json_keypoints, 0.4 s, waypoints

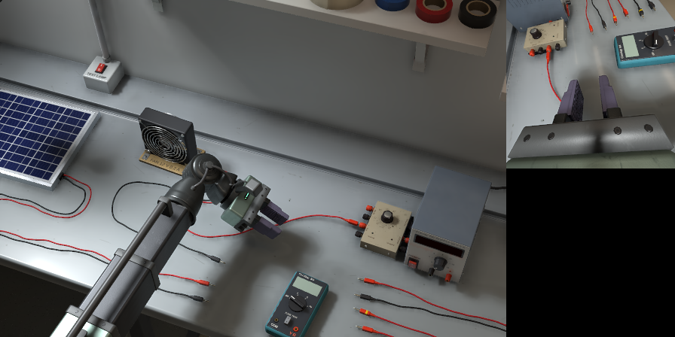R 665 -227 72, -7 -88 -48, -100 8 0, 26. Base. Camera -148 -539 1367, 57 25 -79, 35 -94 -4
{"arm": {"points": [673.8, -122.2, 129.6, 688.3, -229.2, 72.4, 642.1, -225.4, 72.3]}, "base": [0.0, 0.0, 0.000]}

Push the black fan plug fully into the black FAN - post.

{"arm": {"points": [607.1, -44.8, 124.4, 619.5, -144.7, 55.2, 573.4, -139.9, 55.4]}}
